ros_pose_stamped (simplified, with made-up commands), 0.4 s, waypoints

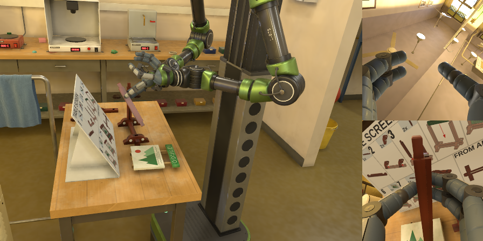R 397 -61 229, 85 5 -52, -22 -87 -45, 10, tips 0 -13 144, 12 14 145, -12 14 146. L 390 25 398, 78 -52 34, 62 72 -32, 41, tips 0 30 145, 12 -29 146, -12 -29 146. Base. Camera 704 1096 721, -39 -81 -45, -91 40 8
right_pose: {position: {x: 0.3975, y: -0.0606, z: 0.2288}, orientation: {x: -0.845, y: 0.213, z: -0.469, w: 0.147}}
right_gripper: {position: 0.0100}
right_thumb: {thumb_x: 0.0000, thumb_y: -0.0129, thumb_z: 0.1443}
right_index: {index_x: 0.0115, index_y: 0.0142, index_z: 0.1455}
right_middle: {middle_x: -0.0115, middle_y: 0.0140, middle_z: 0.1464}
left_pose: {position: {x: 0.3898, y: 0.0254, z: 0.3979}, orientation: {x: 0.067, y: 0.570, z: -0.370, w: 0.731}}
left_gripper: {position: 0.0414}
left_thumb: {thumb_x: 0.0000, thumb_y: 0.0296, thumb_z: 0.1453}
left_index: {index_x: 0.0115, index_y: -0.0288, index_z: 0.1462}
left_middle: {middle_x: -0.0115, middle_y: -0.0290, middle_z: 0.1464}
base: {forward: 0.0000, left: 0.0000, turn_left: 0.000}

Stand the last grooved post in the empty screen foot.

right_pose: {position: {x: 0.3711, y: -0.0633, z: 0.2151}, orientation: {x: -0.812, y: 0.119, z: -0.568, w: 0.053}}
right_gripper: {position: 0.0000}
right_thumb: {thumb_x: 0.0000, thumb_y: 0.0127, thumb_z: 0.1304}
right_index: {index_x: 0.0115, index_y: -0.0058, index_z: 0.1366}
right_middle: {middle_x: -0.0115, middle_y: -0.0094, middle_z: 0.1347}
left_pose: {position: {x: 0.3971, y: 0.0179, z: 0.4116}, orientation: {x: 0.127, y: 0.600, z: -0.338, w: 0.714}}
left_gripper: {position: 0.0413}
left_thumb: {thumb_x: 0.0000, thumb_y: 0.0297, thumb_z: 0.1453}
left_index: {index_x: 0.0115, index_y: -0.0292, index_z: 0.1460}
left_middle: {middle_x: -0.0115, middle_y: -0.0289, middle_z: 0.1465}
base: {forward: 0.0001, left: 0.0000, turn_left: 0.000}
